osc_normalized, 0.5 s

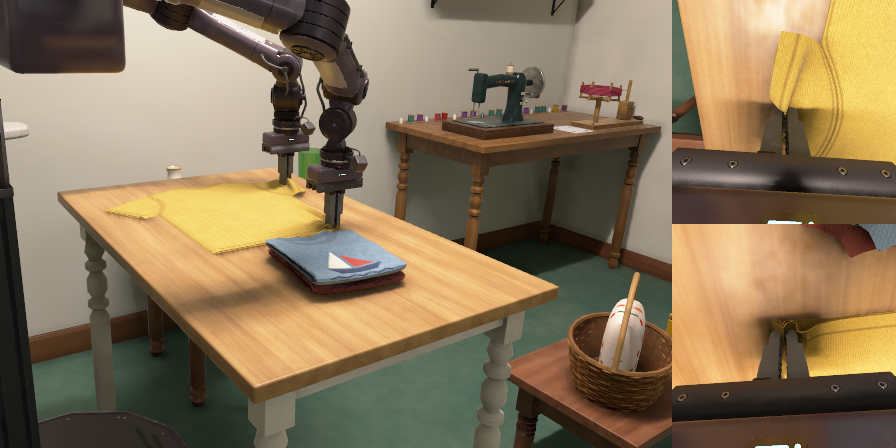R 528 -159 796, 0 0 -100, -100 0 0, 5. L 604 152 805, 1 0 -100, -100 0 -1, 3. Base. Camera -223 -1171 1211, 57 76 -32, 81 -59 5

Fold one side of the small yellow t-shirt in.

[-0.022, 0.001, 0.050, -0.006, -0.098, 0.000, 0.88, -0.072, 0.002, 0.176, -0.006, -0.088, -0.002, 1.00, 0.000, 0.000, 0.000]
